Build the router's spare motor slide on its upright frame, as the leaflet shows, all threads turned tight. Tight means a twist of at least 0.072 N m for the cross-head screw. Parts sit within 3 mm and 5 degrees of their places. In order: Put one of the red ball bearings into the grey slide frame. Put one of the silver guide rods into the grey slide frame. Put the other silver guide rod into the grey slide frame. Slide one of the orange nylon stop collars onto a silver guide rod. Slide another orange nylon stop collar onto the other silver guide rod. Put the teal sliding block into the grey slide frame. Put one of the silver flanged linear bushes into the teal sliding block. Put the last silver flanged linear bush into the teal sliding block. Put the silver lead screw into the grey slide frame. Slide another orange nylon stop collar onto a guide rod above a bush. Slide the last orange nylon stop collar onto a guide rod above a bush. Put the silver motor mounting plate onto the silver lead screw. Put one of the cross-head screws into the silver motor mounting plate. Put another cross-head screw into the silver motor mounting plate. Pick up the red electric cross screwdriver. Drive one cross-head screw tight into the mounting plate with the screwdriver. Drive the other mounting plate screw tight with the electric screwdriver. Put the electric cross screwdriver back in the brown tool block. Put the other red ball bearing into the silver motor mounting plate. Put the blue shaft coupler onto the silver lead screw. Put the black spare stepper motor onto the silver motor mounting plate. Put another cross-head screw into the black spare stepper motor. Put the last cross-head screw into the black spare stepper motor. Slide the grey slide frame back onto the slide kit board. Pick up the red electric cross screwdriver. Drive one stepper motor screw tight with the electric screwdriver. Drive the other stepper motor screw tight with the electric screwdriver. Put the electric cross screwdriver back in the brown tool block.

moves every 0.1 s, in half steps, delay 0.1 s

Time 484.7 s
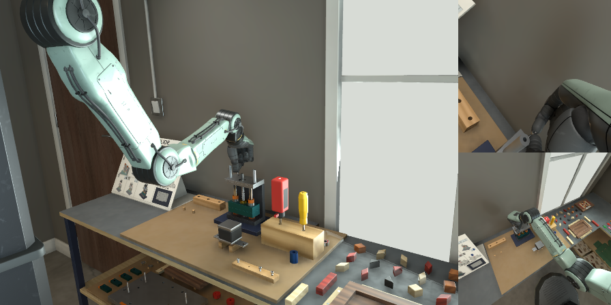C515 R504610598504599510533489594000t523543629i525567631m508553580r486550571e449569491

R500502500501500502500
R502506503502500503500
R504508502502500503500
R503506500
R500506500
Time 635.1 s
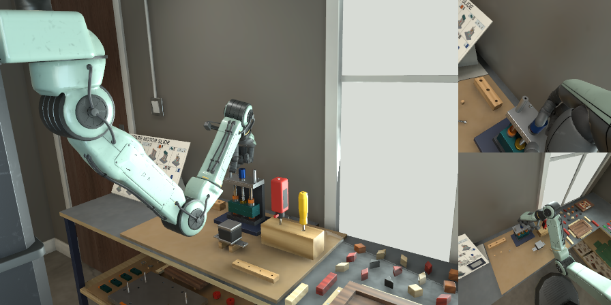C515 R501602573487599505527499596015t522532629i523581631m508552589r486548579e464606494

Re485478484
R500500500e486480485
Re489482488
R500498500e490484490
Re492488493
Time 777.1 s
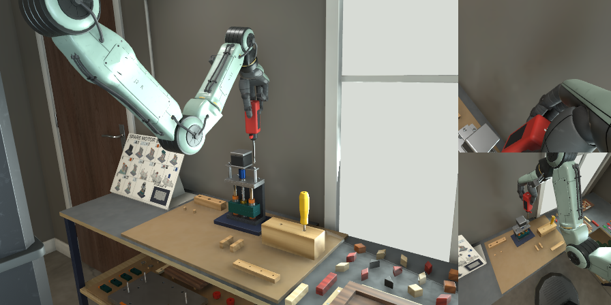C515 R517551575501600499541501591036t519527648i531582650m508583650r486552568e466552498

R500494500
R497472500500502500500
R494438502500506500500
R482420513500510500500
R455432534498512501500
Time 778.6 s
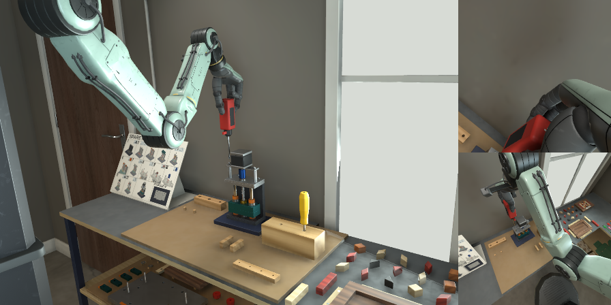C515 R495551592500600497559503581036t519527648i531582650m508583650r486552568e452550509

hold
R500496500
hold
R500500500
R500504500
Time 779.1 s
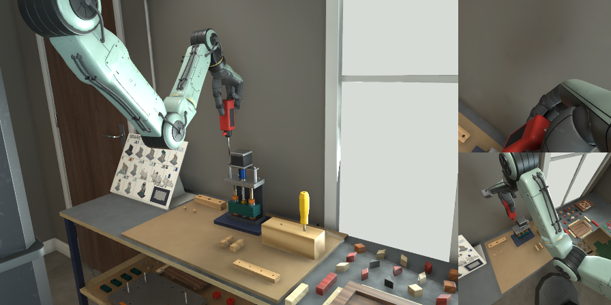C515 R495551592500600497559502581036t519527648i531582650m508583650r486552568e452550509

R499506498
R500504497
R502504499
R500504500
R500504500
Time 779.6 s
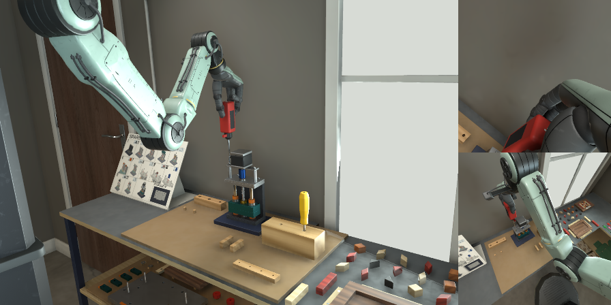C515 R495553592500600497559502581036t519527648i531582650m508583650r486552568e452551509

R499504498
R499506498
R500510500
R500512500
hold
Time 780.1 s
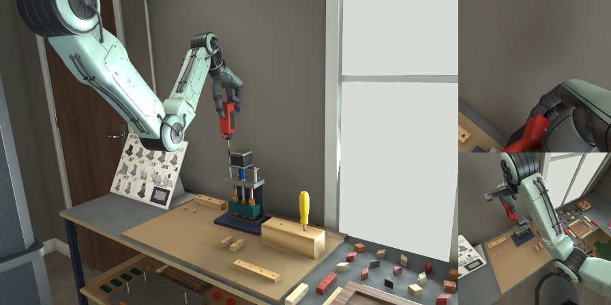C515 R495554592500600497559502581035t519527648i531582650m508582650r486552568e452552508

hold
hold
R500512500
hold
hold
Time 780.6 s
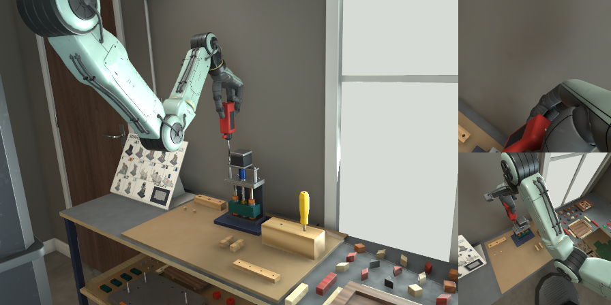C515 R495554592500600497559502581035t519527648i531581650m508582650r486552568e452552508

hold
hold
R500512500
hold
hold
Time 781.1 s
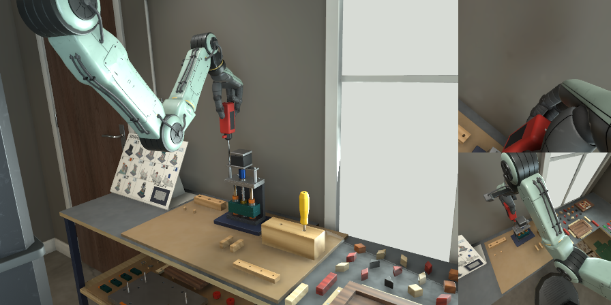C515 R495554592500600497559502581035t519527648i531581650m508582650r486552568e452552508

hold
hold
hold
R500512500
hold
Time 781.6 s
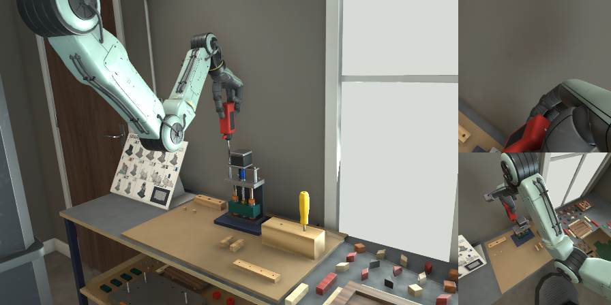C515 R495554592500600497559502581035t519527648i531581650m508582650r486552568e452552508

hold
R500512500
hold
hold
R500512500
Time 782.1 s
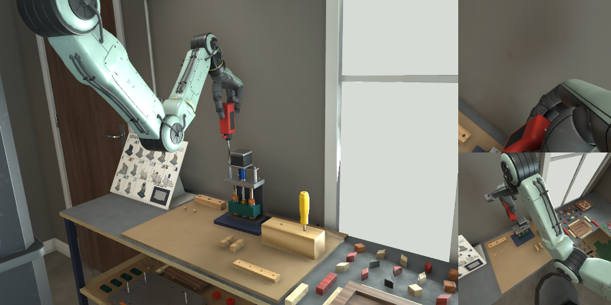C515 R495554592500600497559502581035t519527648i531581650m508582650r486552568e452552508

Rt505532491i498485496m499485495
hold
hold
R500512500
hold
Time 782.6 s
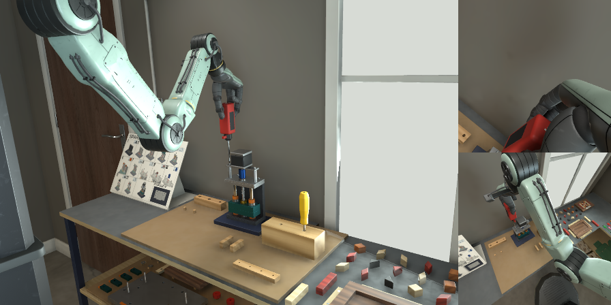C515 R495554592500600497559502581036t520527648i530582650m508582650r486552568e452552508

hold
R502514499
R502514499500500500500
hold
hold
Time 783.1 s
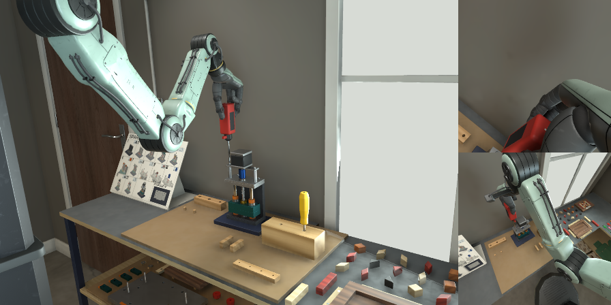C515 R495554592500600498559502581036t520527648i530582650m508582650r486552568e452552508

hold
hold
hold
hold
hold
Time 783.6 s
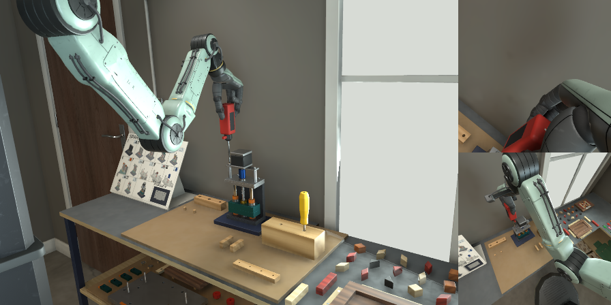C515 R495554592500600498559502581036t520527648i530582650m508582650r486552568e452552508

hold
hold
R498512501t503532491
hold
R500512500
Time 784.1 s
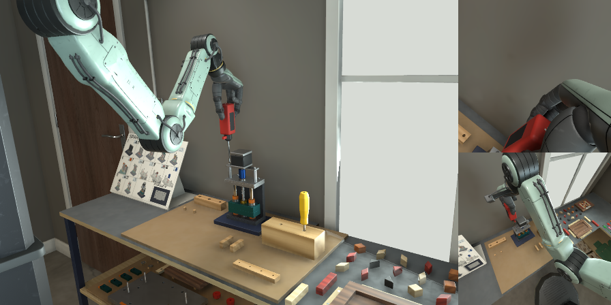C515 R495555592500600498559502581036t520527648i530582650m508582650r486552568e452552508

hold
hold
hold
hold
hold
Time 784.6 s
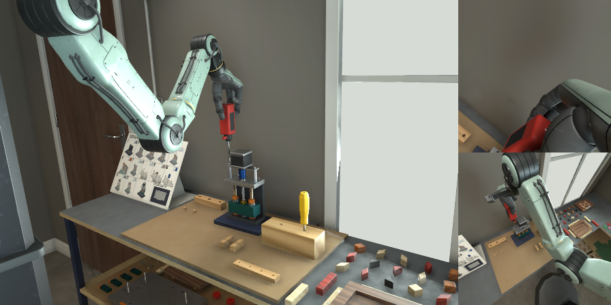C515 R495555592500600498559502581036t519527648i530582650m508582650r486552568e452552508

hold
hold
hold
hold
hold
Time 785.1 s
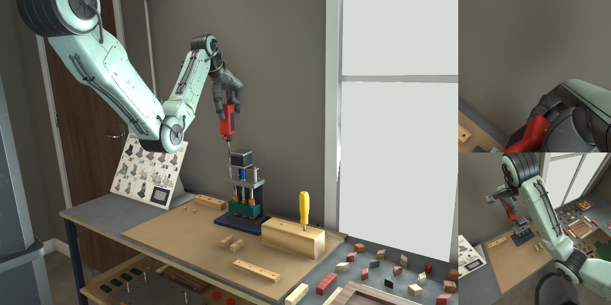C515 R495555592500600498559502581036t518527648i530581650m508583650r486552568e452552507

hold
hold
hold
Rt509533490
R503510500
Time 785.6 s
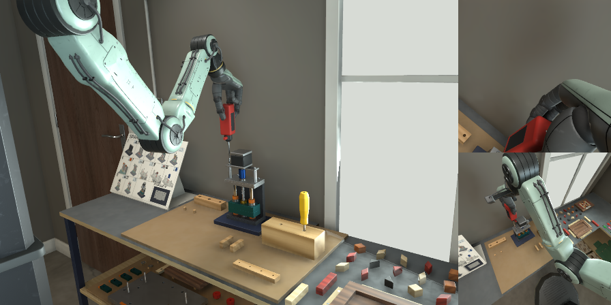C515 R495555592500600498558501581035t514527648i530580649m509583650r486552568e451553507

Rt512533490
hold
hold
Rt515533490m498483494
hold
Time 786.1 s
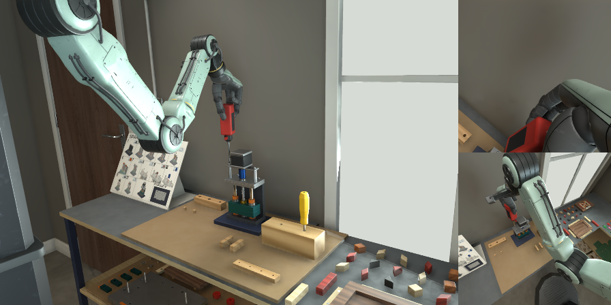C515 R495555592501600498557501582035t511527648i531578649m509584650r486552568e452553507

Rt519534491i498490497
R503508498498500501500t520534491i498489497m498482494
R502504499498490501500
R502502499498482501500t521534490
R500500500498480501500
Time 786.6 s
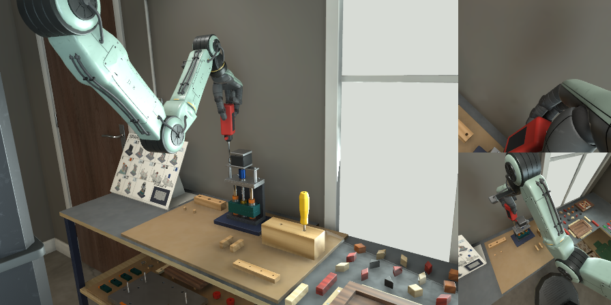C515 R495555592501600498549502587036t515527648i531580650m509584650r486552568e453552507

R500500500500484500500
R498500501500492500500
R498498501
R500496500500502500500
R500490500
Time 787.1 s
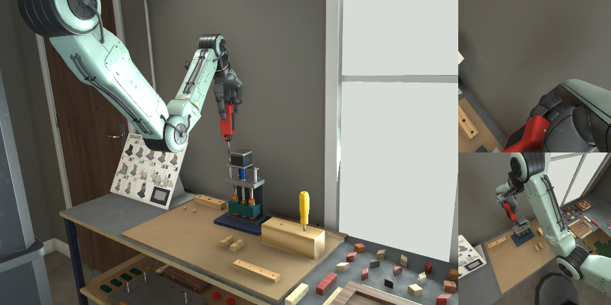C515 R495555592501600497540502592036t519527649i531581650m509583650r486552568e455552507

R500480500i498485495m498484494
R500476500
Rt503532490
hold
hold
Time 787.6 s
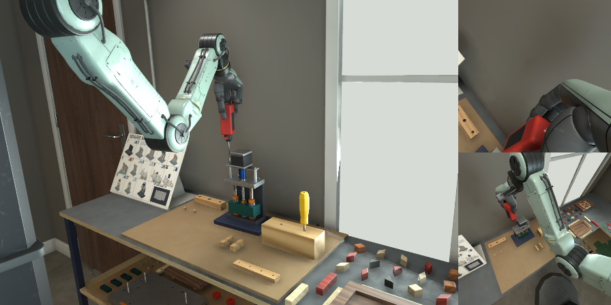C515 R495554592500600497540503592036t517527648i530581650m508583650r486552568e455552507

hold
R498506494498498501500
R500522500498494501500
R501516502500490500500
R500502500500488500500
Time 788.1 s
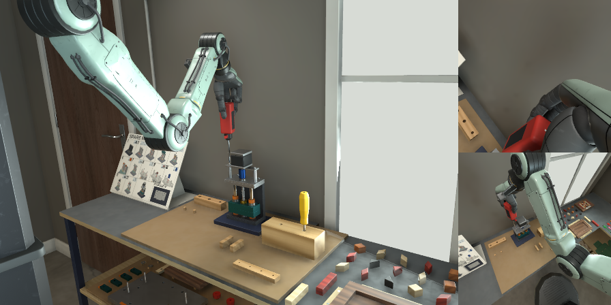C515 R495554592501600498536502593036t518527648i530581650m508583650r486552568e455551506

R498488497
R498482497
R499486498t503532491
hold
R500498500500498500500
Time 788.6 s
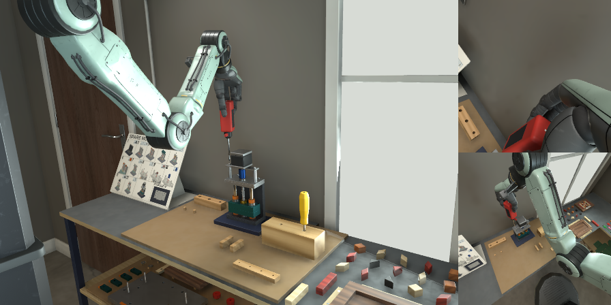C515 R495552592501600497534502594036t518527648i530581650m508583650r486552568e456550507

R500498500
hold
R499496498
R496492495
R494488489500502500500
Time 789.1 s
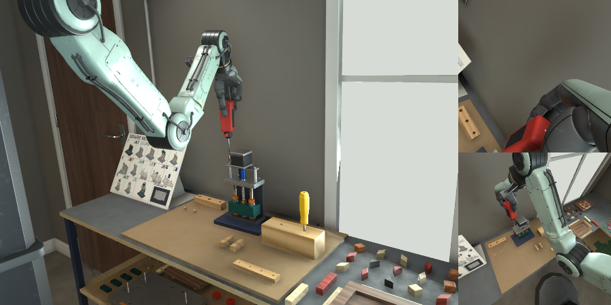C515 R495552592501600498533502594036t518527649i530581650m508583650r486552568e457550507

R490494460500508500500t502532490i499485496m500485494
R490506430500512500500
R505524414500514500500
R522538410498514501500
R533548412498516501500
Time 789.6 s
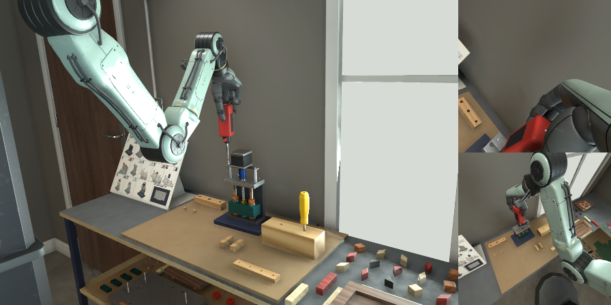C515 R496556574501600498543501590036t517527648i531581650m509583650r486552568e453559496

R536550415498516501500
R539552420497514500500
R546552425497514500500
R558552438498514501500
R571554451500514500500
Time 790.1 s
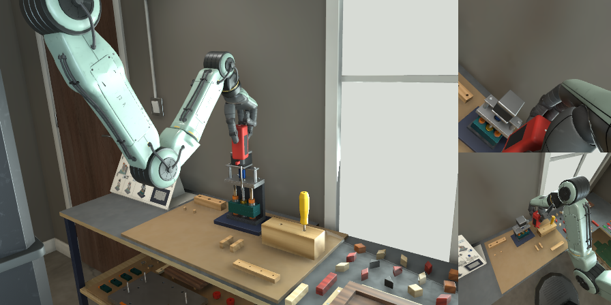C515 R508571553500600498555502583036t517527648i531581650m509583650r486552568e451568479

R579554462499516498500
R583552470499516498500
R583552474499514498500
R579550475499512498500
R558542481500510497500
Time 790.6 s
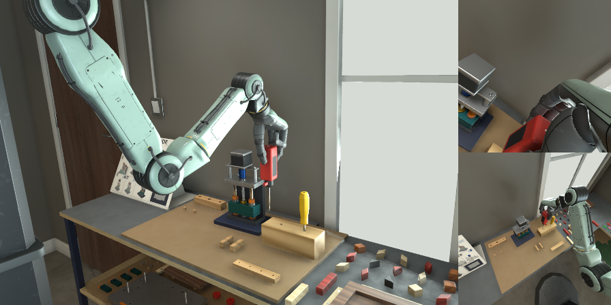C515 R531586544499600497566503575036t517527648i531581650m509583650r486552568e455568474

R534532489500506497500
R513520498
R501508502
R498502501
hold
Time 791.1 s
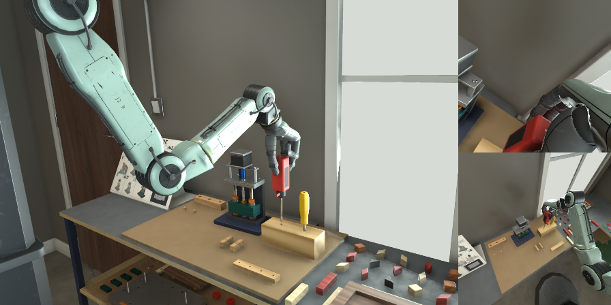C515 R535592543500600497568503573036t517527648i531581650m509583650r486552568e455568473

hold
R497502500
R494506499t504532491
R497506500
R500502500
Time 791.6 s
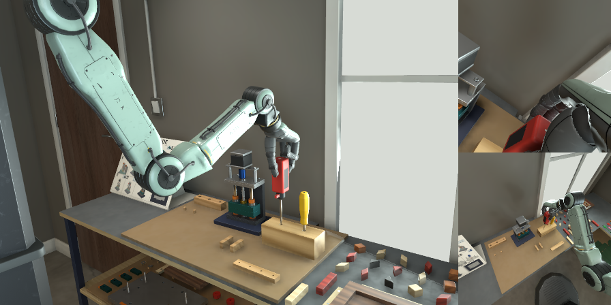C515 R535593543500600497568502573036t517527648i531581650m509583650r486552568e454569472

R500502500
R499504498
R499504498
R498502501
R498502501
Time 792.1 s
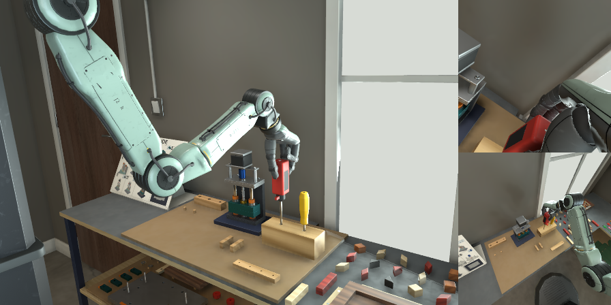C515 R535595543500600497568502573036t517527648i531581650m509583650r486552568e454569472

R499502498
hold
R500498500
hold
hold
R500514500t505532491
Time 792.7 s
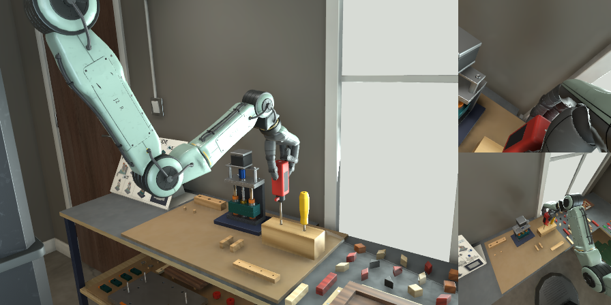C515 R535595543500600497568502573036t517527648i531581650m509583650r486552568e454569472

R500532500
R498542497
R498558497
R501562502
R504534502502502499500
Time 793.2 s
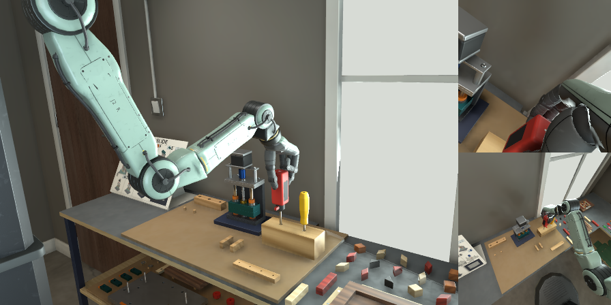C515 R535604543500600497568503574036t518527648i531581650m509583650r486552568e452570470

R499518498
R496510498
Rt503532491
hold
R503498500
